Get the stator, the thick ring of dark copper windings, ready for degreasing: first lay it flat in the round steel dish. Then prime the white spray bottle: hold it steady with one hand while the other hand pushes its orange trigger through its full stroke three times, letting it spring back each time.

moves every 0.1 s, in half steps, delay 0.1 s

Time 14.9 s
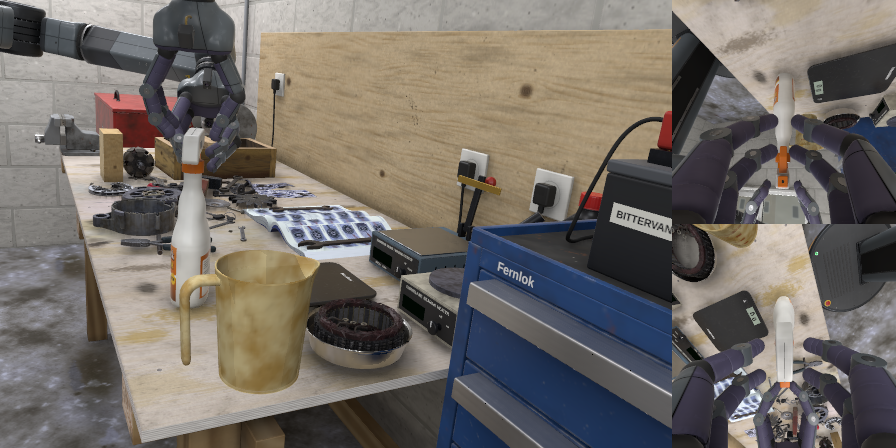C516 R449529468498599517401500487047t522468676i522533676m478533676r478467676e464464349 L445545499508571430599500512014t522517676i522484676m478484676r478516676e334498562

R501516498t500505500i500495500m500494500r500505500 L504506470t500496500i500505500m500505500r500495500
Rt500505500i500495500m500494500r500505500 L502506474t500496500i500505500m500505500r500495500
Rt500505500i500495500m500494500r500505500 L503504477t500496500i500505500m500505500r500495500
Rt500505500i500495500m500494500r500505500 L503500481t500496500i500505500m500505500r500495500
Rt500505500i500495500m500494500r500505500 L502498487t500496500r500497500
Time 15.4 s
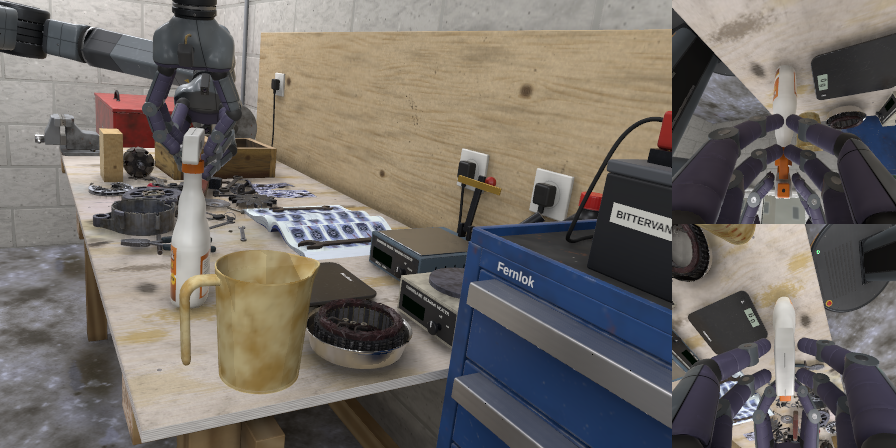C516 R449533468498598517401500487031t522476676i522526676m478524676r478474676e464465349 L446547491508571430599500512000t522510676i522491676m478491676r478509676e337499562

Rt500505500i500495500m500494500r500505500 L500500491498498499500t500497499i500505498m500506498r500494498
Rt500505500i500495500m500499499r500505500 L500500496t500495498i500508497m500509496r500491496
Rt500499500i500499500r500505500 L500500500500500500500t500496498i500506497m500507497r500493497
R500500500t500505498i500493498m500490497r500507498
Rt500514494i500479491m500476491r500519492
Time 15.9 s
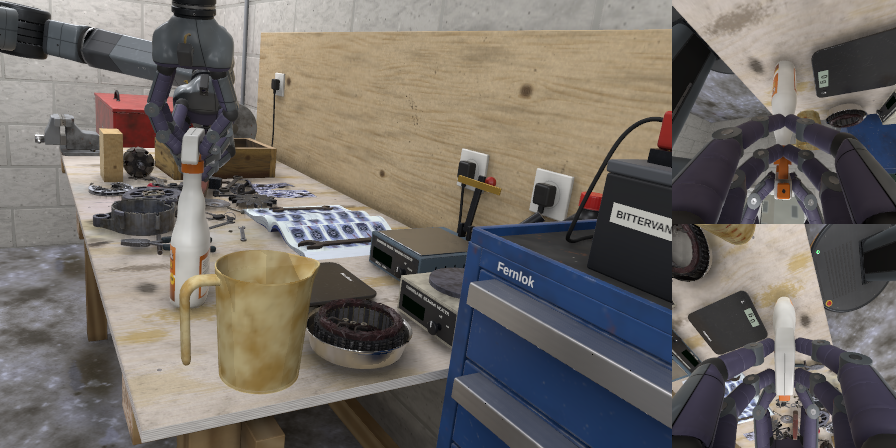C516 R449533468498598517401500487022t522481676i522522676m478521676r478480676e464465349 L446547489509571430599500513000t522508676i522493676m478492677r478507677e337499562

Rt500523489i500467484m500465483r500531484 L499500497t500497499
R499500502t500525489i500466483m500464482r500534482 L501498485m500506497r500494497
Rt500524489 L504498475i500505498
R500498504502500501500 L504500470
R499498511504500500500 L505500469m500505498r500495498
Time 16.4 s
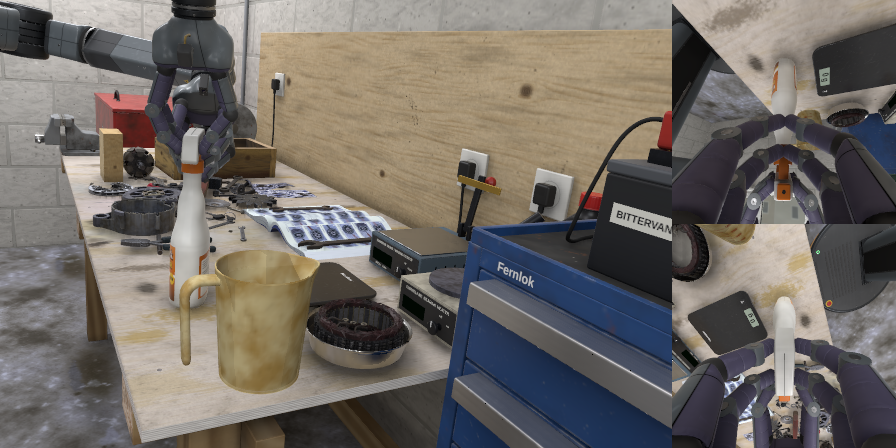C516 R449533468498599517401500487018t522483675i522519675m478518676r478482675e464465349 L446547487509571430599500513000t522508676i522493676m478492676r478507676e338499561

R497498510504500500500 L504498475t500498499
R496500509504500500500 L501498480
L500496482
Lt500498498r500496498
Li500504498m500504498
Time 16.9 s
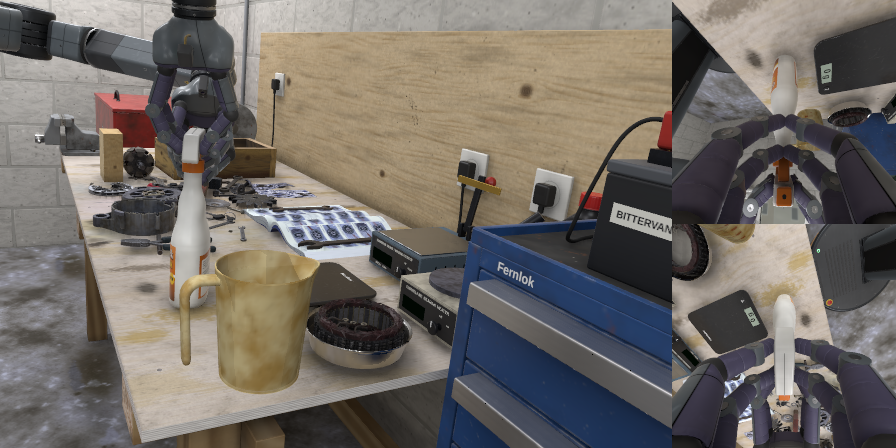C516 R449533468498598518401500488017t523483675i522519675m478518676r478482675e464466349 L447547484509571430599500513000t522509676i522493676m478492676r478507676e339499561

hold
R497500510 L502494487r500496498
R499500506504500502500 L498494499
R499500502502500501500 L496494512m500504499
R498500499 L495494522m500503499r500497498
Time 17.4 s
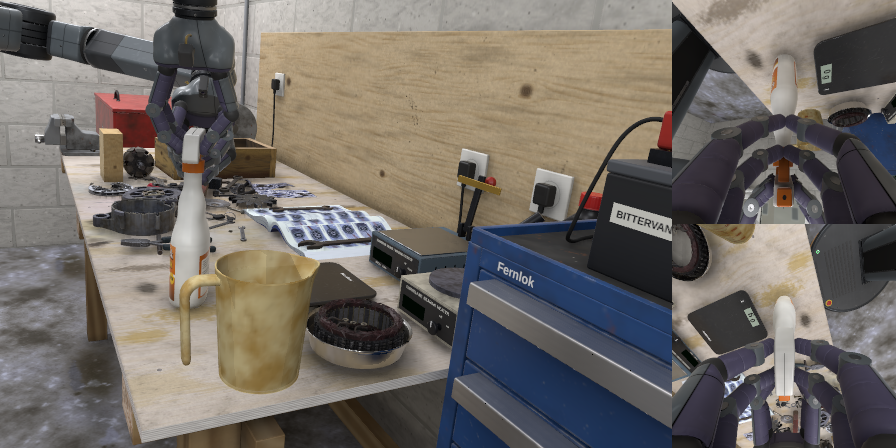C516 R449533468498598517401500488017t522483675i522519675m478518676r478482675e464465349 L447547485509571430599500513000t522509675i522493676m478492675r478508676e339499561

R498498499500500500500 L496494525
L497496514
hold
L500502491
R499498502503500499500 L503500477e509490500
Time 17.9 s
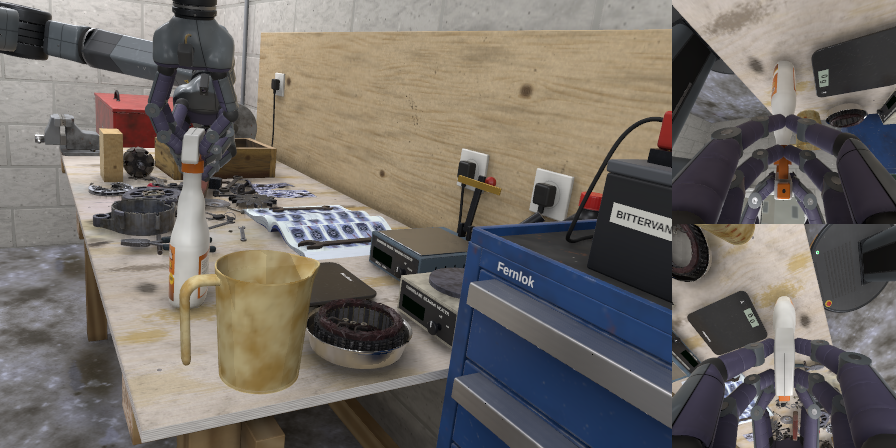C516 R449533468498599517401500487017t522483675i522519675m478518676r478482675e465466349 L446547489509571430599500513000t522509675i522493676m478492675r478508675e337499562

R500498504 L504500470e512492499
R498498508504500500500 L504498470
R497498510 L504496475
R497500510504500500500 L503496481t500498499
L502496483r500497499
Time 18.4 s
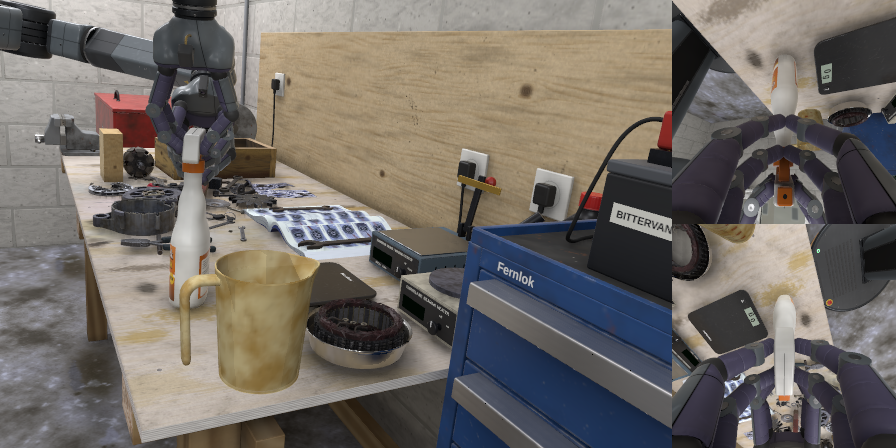C516 R449533468498598518401500488017t523483675i522519675m478518676r478482675e464466349 L447547484509571430599500513000t522509675i522493676m478492675r478508675e339498561

hold
Lm500502499
hold
L500494487
R497500505504500502500 L498494499i500503499
R497500501502500501500 L498494513
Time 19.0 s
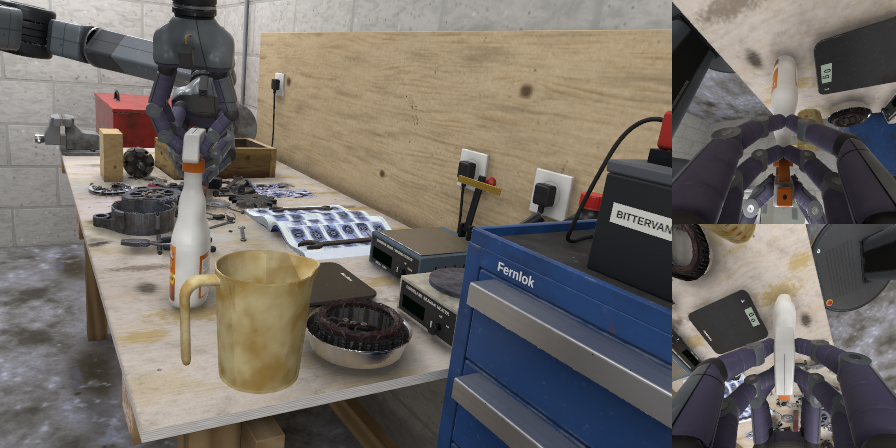C516 R449533468498598518401500488017t523483675i522519675m478518676r478482675e464466349 L447547484509571430599500513000t522510675i522493675m478492674r478508675e339498561

R498500499500500500500 L497494523
R498498499 L495494524r500498499
L497496514
hold
L502502492
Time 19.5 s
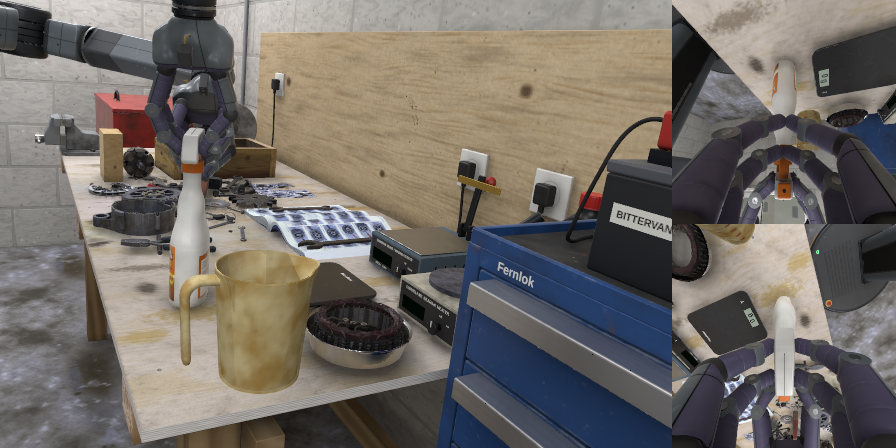C516 R449533468498598517401500488017t522483675i522519675m478518676r478482675e465466349 L446546489509571430599500513000t522510675i522493676m478492674r478508675e337499562

R499498502 L503500477
R499498506503500499500 L504500470
R498498508504500500500 L504498470
R498500508 L502496474r500497499
R498500508504500500500 L501496480
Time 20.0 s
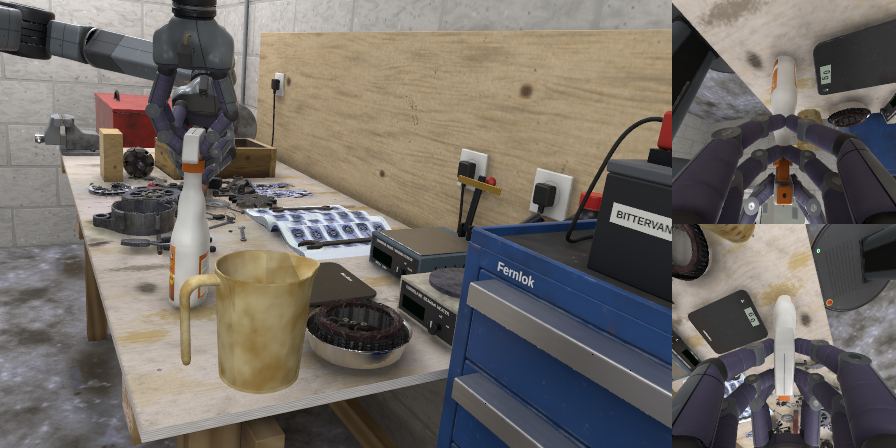C516 R449533468498598518401500488017t522483675i522519675m478518676r478482675e465466349 L447547484509571430599500513000t522510675i522493676m478492674r478508675e339499561

hold
L501496485
R497500510
hold
L500496487
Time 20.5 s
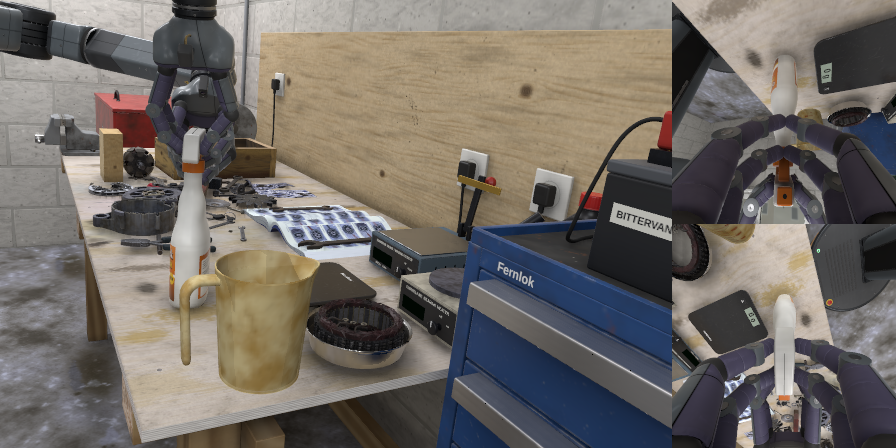C516 R449533468498598518401500488017t523483675i522519675m478518676r478482675e465466349 L447547484509571430599500513000t522510675i522493676m478492674r478508675e339499561

R496500507504498502500 L498496499
R496500503502498501500 L496496512
R498500499500500500500 L497496523
R498500499 L496496525
Re497494496 L497498523
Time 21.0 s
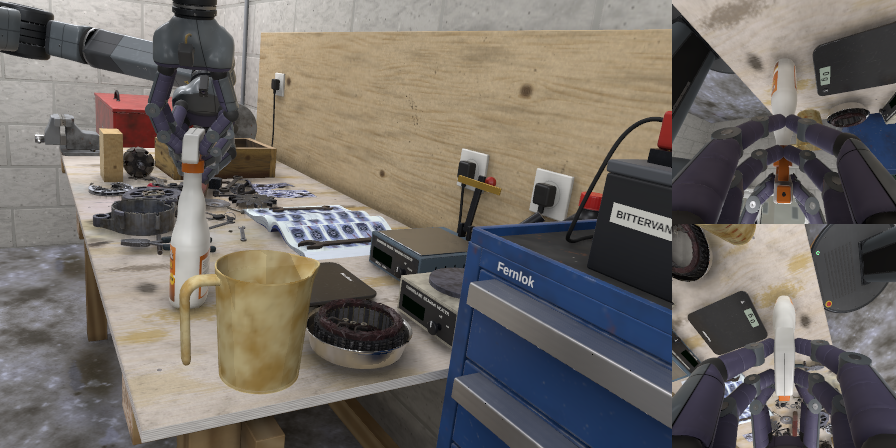C516 R449533468498599517401500487017t522483675i522519675m478518676r478482675e465466349 L446547487509571430599500513000t522510675i522493676m478492674r478508675e338499561

L498498521
L497500514
L497500505
hold
hold
